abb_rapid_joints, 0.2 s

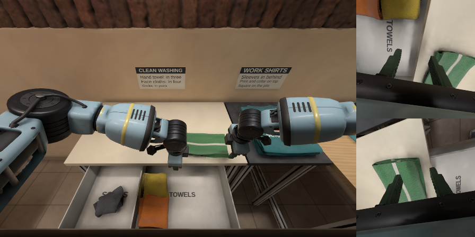R joints 114 43 -123 110 75 -59 -16, 473 -227 903, 20 -1 -98, -98 5 -20, 55. L joints 103 12 -111 100 76 -69 -1, 427 7 888, 14 0 -99, 99 -6 14, 54. Torso joints 484. Base. Head 0 44. Camera 139 0 1410, 72 0 -69, 0 -100 0
T_ROB_R: MoveAbsJ [114.3,42.8,-123.0,109.6,74.9,-58.8,-15.8], vmax, fine, tool0;
T_ROB_R: g_MoveTo 54.7;
T_ROB_L: MoveAbsJ [103.5,12.1,-110.6,99.6,75.5,-69.4,-1.3], vmax, fine, tool0;
T_ROB_L: g_MoveTo 54.4;
Set_torso [483.9];
Set_base [0.0,0.0,0.0];
Set_head [0.0,43.9];

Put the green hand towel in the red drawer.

T_ROB_R: MoveAbsJ [112.1,37.2,-122.9,106.9,73.1,-58.1,-9.6], vmax, fine, tool0;
T_ROB_L: MoveAbsJ [102.2,6.9,-110.7,87.2,75.9,-66.4,-9.6], vmax, fine, tool0;
T_ROB_L: g_MoveTo 56.4;
Set_base [0.1,0.2,0.0];
